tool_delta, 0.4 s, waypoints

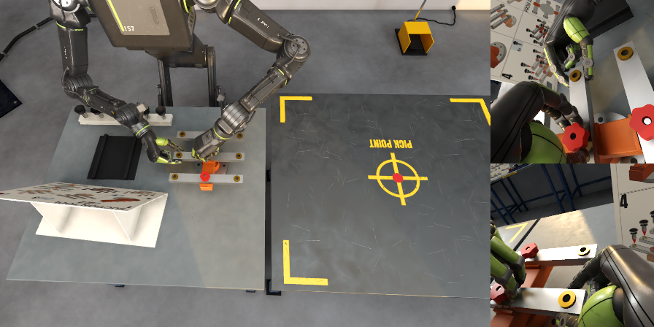R -256 884 479, 84 54 -6, -7 1 -100, 14, tips 14 26 124, 15 64 125, 6 45 62, -10 43 56, -22 42 51. L -151 863 476, 0 100 -1, 96 0 27, 26, tips 15 -26 124, 24 -67 126, 6 -66 125, -10 -40 61, -21 -40 55. Base. Camera 965, -2 89 45, 100 3 0

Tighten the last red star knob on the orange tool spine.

R500500500500500500487t505536485i506470487m500500500r500500500l501499501 L501500499500500484521t500511500i500488499m500487499r500500503l500500503 B500500500
